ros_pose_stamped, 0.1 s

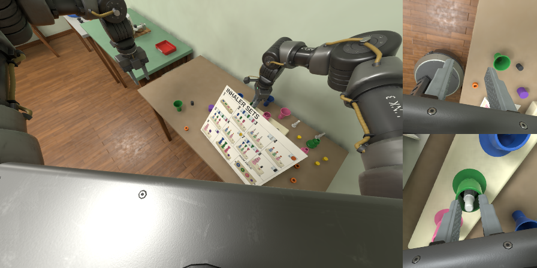R 646 -244 965, 0 0 -100, 100 1 0, 26. L 609 331 1111, 0 0 -100, 71 -71 0, 45. Camera 115 6 1541, 47 4 -88, 9 -100 0
right_pose: {position: {x: 0.6460, y: -0.2438, z: 0.9653}, orientation: {x: 0.705, y: 0.709, z: 0.000, w: 0.001}}
right_gripper: {position: 0.0258}
left_pose: {position: {x: 0.6094, y: 0.3307, z: 1.1112}, orientation: {x: 0.924, y: 0.383, z: 0.001, w: 0.001}}
left_gripper: {position: 0.0449}

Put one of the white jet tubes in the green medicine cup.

right_pose: {position: {x: 0.6416, y: -0.2594, z: 0.9921}, orientation: {x: 0.721, y: 0.693, z: 0.003, w: -0.003}}
right_gripper: {position: 0.0313}
left_pose: {position: {x: 0.6094, y: 0.3307, z: 1.1114}, orientation: {x: 0.923, y: 0.384, z: 0.001, w: 0.001}}
